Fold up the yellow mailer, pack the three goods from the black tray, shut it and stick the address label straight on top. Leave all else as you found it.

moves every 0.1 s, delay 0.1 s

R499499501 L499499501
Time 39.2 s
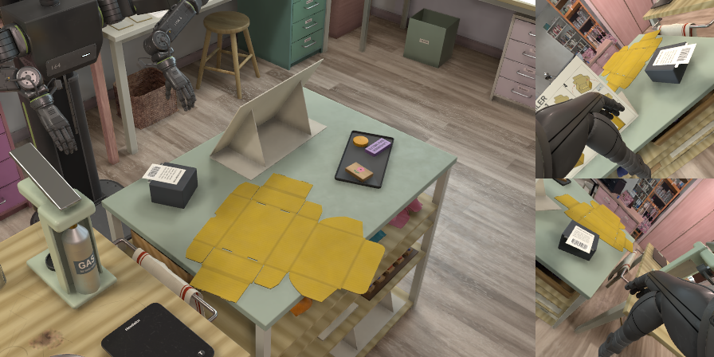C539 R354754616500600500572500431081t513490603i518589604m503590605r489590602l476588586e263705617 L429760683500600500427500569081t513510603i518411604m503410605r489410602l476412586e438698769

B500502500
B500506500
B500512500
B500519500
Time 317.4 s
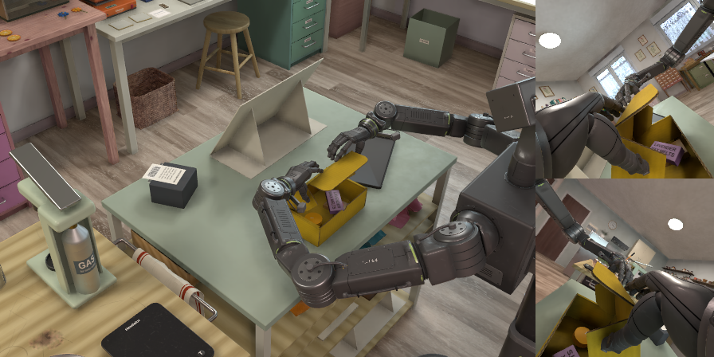C539 R562760604460577450435438456077t513496604i518587605m504586605r490586602l477585587e665745623 L537761576545577545463562431078t513505604i518414605m504414605r490414602l476415587e532743473

R505505495i500498500 L506505496t500498500e500499497
R509507492502500499500 L509507493498500502500
R512508490507499495500 L511508490493500506500i500502500
R513507490511500490500t501501500 L512507489489500510500
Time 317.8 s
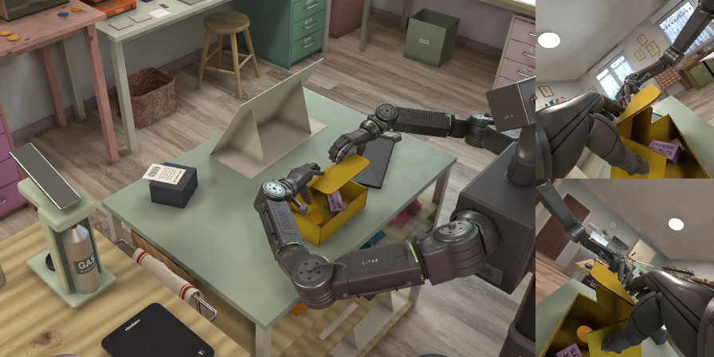C539 R563762602460578451435438456077t512496604i518585605m504586605r490586602l477585587e666746623 L538762575545578544462561430078t513505604i519415606m504414605r490414602l476415587e532743471

R513506491515500487500e504474509 L512506489485501513500i499502500
R513508491515500487500i499498501 L512507489486500512500
R514514490i499497501 L513514488489500509500
R515515493 L510514487494500505500
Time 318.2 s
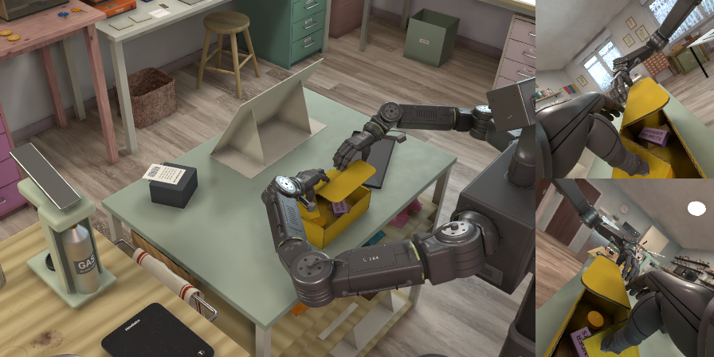C539 R567765600471588463428454448078t513496604i517588605m504586605r490586602l477585587e669740625 L542765571535588533456546423079t513506604i518414605m504414605r490414602l476415587e531738469

R515506501i500496501 L502506485
R513492509 L493493486t500500501
R509481514t500498500 L488481489t500502500i500503501
R505477513t499496500 L488477493t500503500
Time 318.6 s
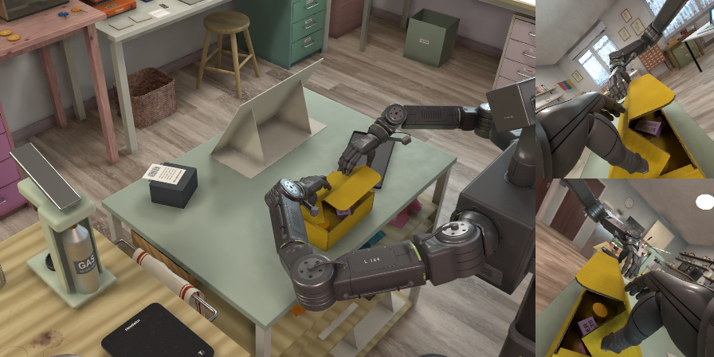C539 R571766600473590465427457446076t513497604i517585605m504586605r490586602l477585587e672738626 L542766567532590530454542422077t513504605i518415605m504414605r490414602l476415587e531736465

L492482496i500499500
R501490504i501498501
R501496501
Li500499500
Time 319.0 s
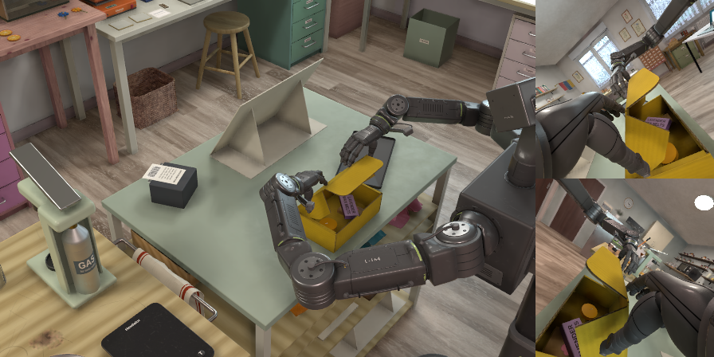C539 R572761603473590465427457446080t513493604i518585606m504586605r490586602l477585587e673736627 L539761566532590529454542422080t513507604i518415605m504414605r490414602l476415587e531734464

hold
hold
Ri500501500 L506486501499493502500t500495500i500504500m500505500r500505500l500503502e499487493
L512471503498486505500i500503500
L521455508497478507500i500503500
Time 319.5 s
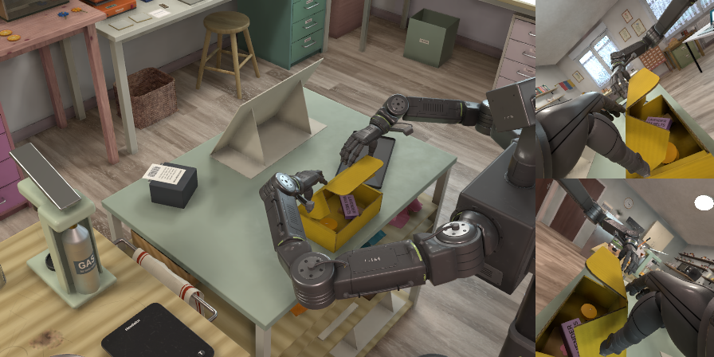C539 R572761603473590465427457446079t512493604i518584606m504586605r490586602l477585587e673736627 L539761566531590530455542421078t513506605i518416606m504415605r490415602l476415588e531734464

L529446513497473508500t500497500
L536445521498469508500t499500500i500502500
L541450528500467506500
Ri500501499 L543462534503466503500t500501500
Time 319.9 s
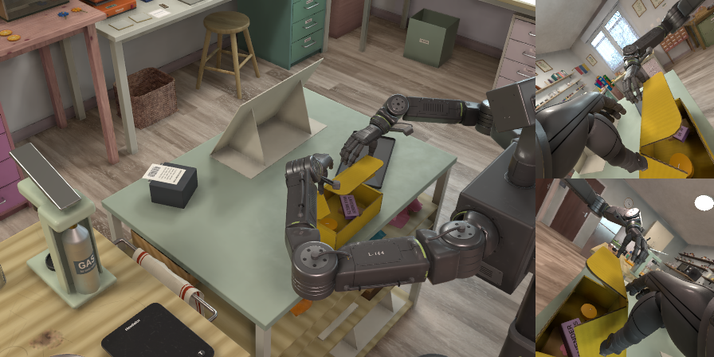C539 R572761603473590465427457446079t512493604i518584606m504586605r490586602l477585587e673736627 L545747569515594531474534410070t513501605i517419606m504419605r490419602l476418589e530721462

L544476537505465500500
Ri500502499 L539496535507466496500
L532512530509469494500e500510550
L522522520508477494500
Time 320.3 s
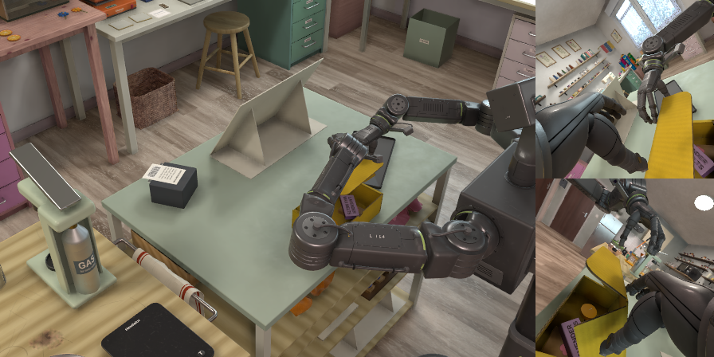C539 R572761603473590465427457446079t512493604i518583606m504586605r490586602l477585587e673736627 L558738580501594535506535407070t513502604i517420606m504419605r490419602l476418589e529712474

Ri500504498 L513525511506486496500
Ri500504498 L508523502
Ri500504497 L506519498
Ri501505497 L506517495
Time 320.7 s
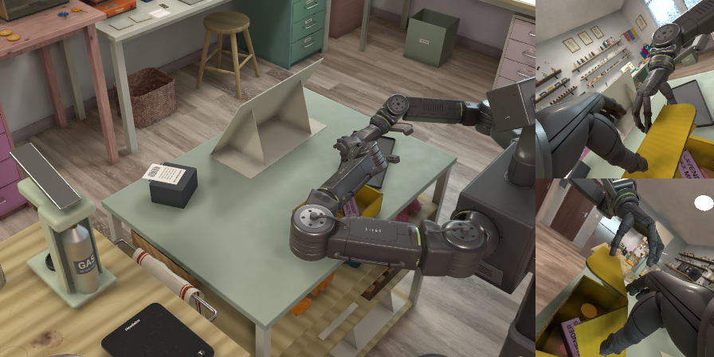C539 R572761603473590465427457446079t512493604i517584606m504586605r490586602l477585587e673736627 L564745585498591541526540412070t513502604i517420606m504419605r490419602l476418589e529718483

Ri500501499 L505516495
Ri500500501 L505514496
L504512496
Ri500498501 L503508497
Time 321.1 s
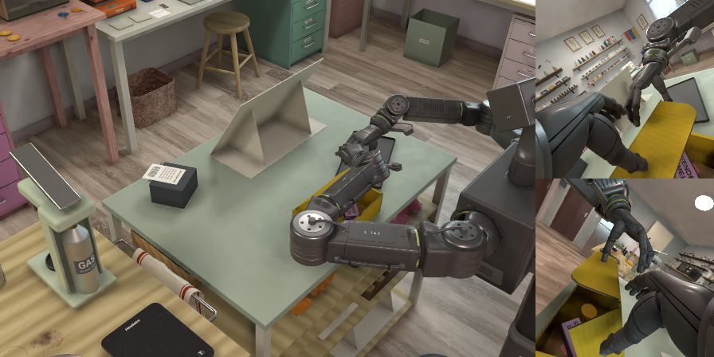C539 R572761603473590465427457446081t512493604i518587604m504586605r490586602l477585587e673736627 L565750584498591542527541413070t513502604i517420606m504419605r490419602l476418589e529722483

L502505498
hold
hold
hold
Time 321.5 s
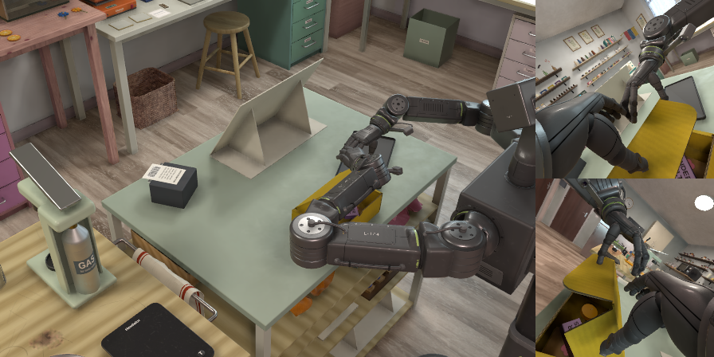C539 R572761603473590465427457446080t512493604i518585605m504586605r490586602l477585587e673736627 L566752584498591542527541413070t513502604i517420606m504419605r490419602l476418589e529723483

Lt499499500
R499499501
R491500508501499500500
R481502517503497499500
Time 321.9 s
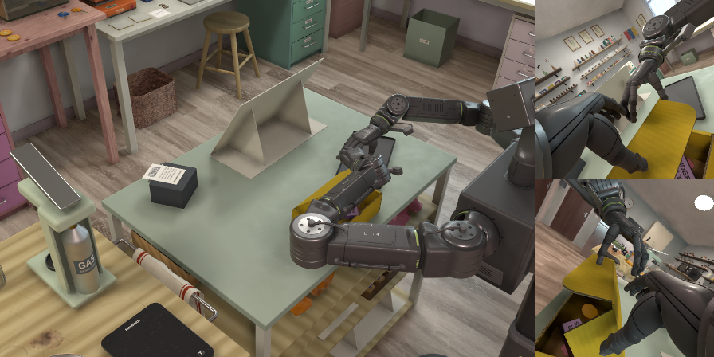C539 R572761604473590465427457446080t512493604i518585605m504586605r490586602l477585587e673736627 L566752584498591541527541413070t513502604i517420606m504419605r490419602l476418589e529723483

R468509519506494497500e454496494
R458516516511491495500
R448524507515490491500
R442531498518491488500
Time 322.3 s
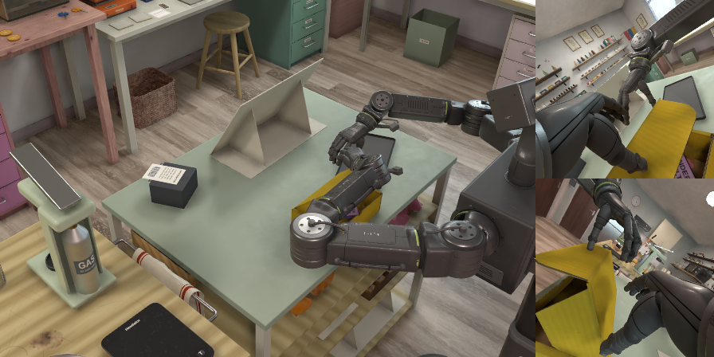C539 R562765609478593469430463439080t512493604i518585605m504586605r490586602l477585587e662735625 L566752584498591541527541413070t512502604i517420606m504419605r490419602l476418589e529723483

R444534491518494485500
R450535488517498485500
R466534486513500488500
R481534486509501492500
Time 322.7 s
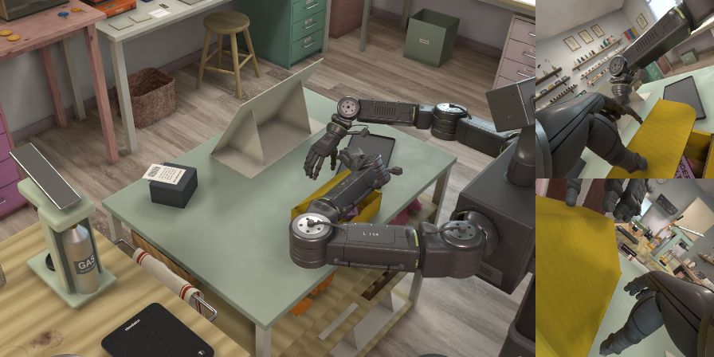C539 R546775608495599485430485430080t512493604i518585605m504586605r490586602l477585587e637733616 L566752584498591542527541413069t512501604i517420606m504419605r490419602l476418589e529723483

R492533488
R497530491 Lt500501500
R501523491 L502505500498500499500
R504516491e501506500 L503510499496500499500
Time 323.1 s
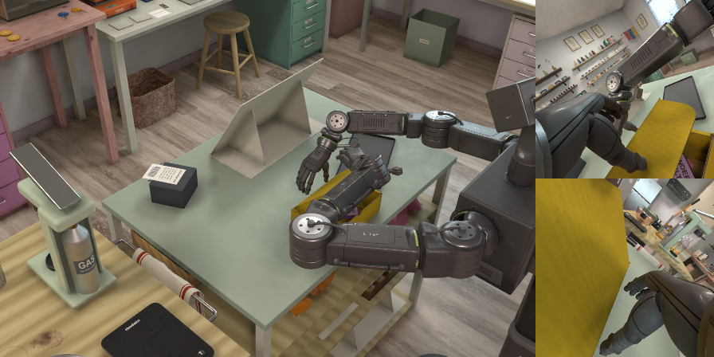C539 R542786605500600490429493430080t512493604i518585605m504586605r490586602l477585587e628735610 L566752584498591542527541413069t512501605i517420606m504419605r490419602l476418589e529723483

L504517498494500499500
L505520499492501499500
L504522499491501498500
L503523500490501498500
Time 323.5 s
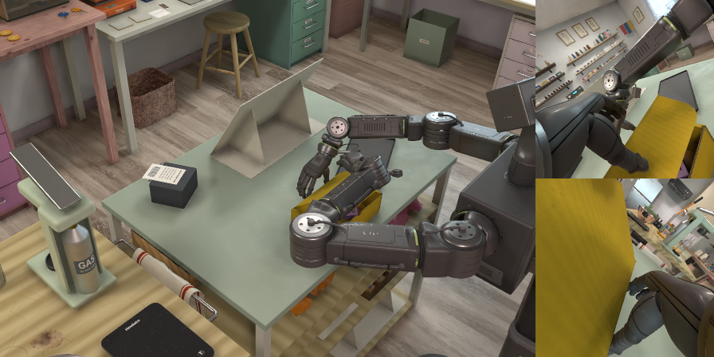C539 R543788603500600490429493430080t511493604i517585605m504586605r490586602l477585587e629736610 L567757583499594535527534410071t513503604i517420606m504419605r490419602l476418589e529724484

Rt502500500 L502523501490500497500
L501522502490500497500e502499512
L500521503491500497500
Rt503500500 L498520504493500498500t498497501
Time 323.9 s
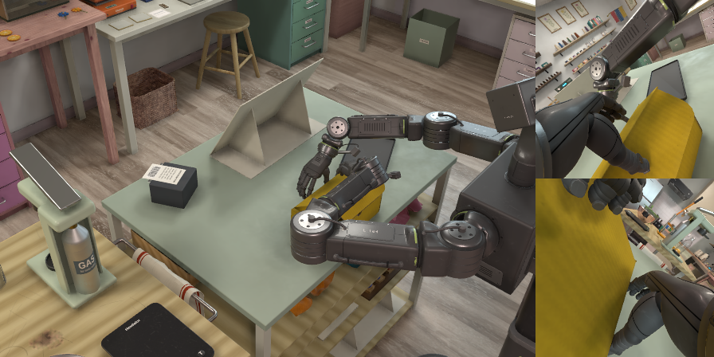C539 R543789603500600490429493430080t511493604i517585605m504586605r490586602l477585587e629736610 L567765583502597525528523407072t514504604i517420606m504419605r490419602l476418589e530724487

L495518505
L493516506499500500500t497494501
Rt503501500 L493511505501500501500t496492501
Rt503502500 L495507504t496490501
